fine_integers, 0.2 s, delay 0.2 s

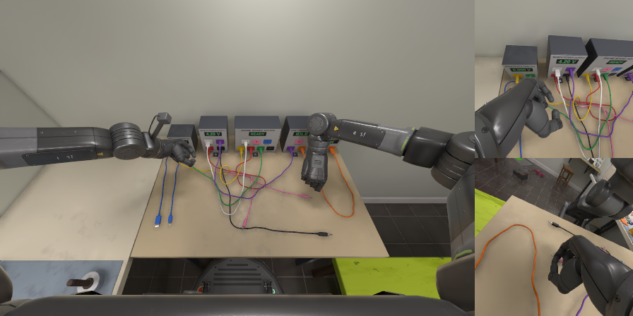R 390 -279 841, 2 -15 -99, -97 23 -5, 0, tips 17 40 106, 19 51 107, 7 46 60, -10 44 54, -23 43 49. L 442 147 913, -16 -66 -74, -92 -16 34, 8, tips 18 -30 107, 18 -64 108, 7 -43 74, -10 -40 66, -21 -39 59. Base. Head 0 50. Camera 86 0 1385, 61 0 -79, 0 -100 0
39025,-27941,84064,18962,-23990,1916,0,1694,4028,10589,1934,5066,10707,682,4585,6014,-1025,4390,5433,-2286,4293,4911,44188,14661,91283,19566,-14472,3673,803,1776,-3030,10650,1762,-6366,10794,655,-4301,7384,-977,-3976,6612,-2111,-3933,5920,0,0,0,12,8731

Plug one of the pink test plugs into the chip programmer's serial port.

38351,-26077,83820,18954,-23996,1919,612,1752,3108,10687,1892,6322,10765,582,4331,7236,-1018,4085,6369,-2163,3939,5917,44203,14659,91270,19557,-14465,3677,800,1741,-2952,10639,1703,-6427,10782,654,-4313,7333,-980,-3978,6582,-2085,-3936,5930,14,-1,-2,10,8726
